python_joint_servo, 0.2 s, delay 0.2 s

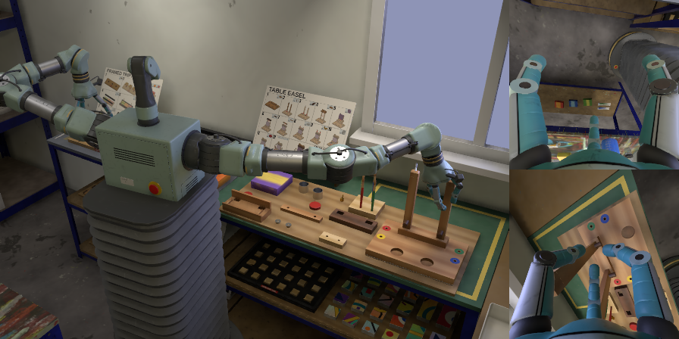R joints 78 80 -57 38 -150 101 -9, 325 -868 241, 8 -35 -93, -38 86 -35, 31, tips 0 -24 147, 20 11 147, -21 12 147. L joints 37 113 -18 125 -102 118 -75, 243 458 351, 0 0 -100, 48 -88 0, 142, tips 0 82 147, 71 -41 147, -71 -41 147. Torso joints 376. Base. Camera -1095 -900 1131, 78 38 -50, 42 -91 -3
right.servo_j([1.365, 1.400, -0.999, 0.664, -2.625, 1.756, -0.158])
right.gripper.move(0.031)
right.move_thumb(0.000, -0.024, 0.147)
right.move_index(0.020, 0.011, 0.147)
right.move_middle(-0.021, 0.012, 0.147)
left.servo_j([0.652, 1.973, -0.316, 2.189, -1.786, 2.059, -1.316])
left.gripper.move(0.142)
left.move_thumb(0.000, 0.082, 0.147)
left.move_index(0.071, -0.041, 0.147)
left.move_middle(-0.071, -0.041, 0.147)
torso.move(0.376)
base.move(0.000, 0.000, 0.000)

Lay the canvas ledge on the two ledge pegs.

right.gripper.move(0.142)
right.move_thumb(0.000, -0.081, 0.147)
right.move_index(0.071, 0.041, 0.147)
right.move_middle(-0.071, 0.041, 0.147)
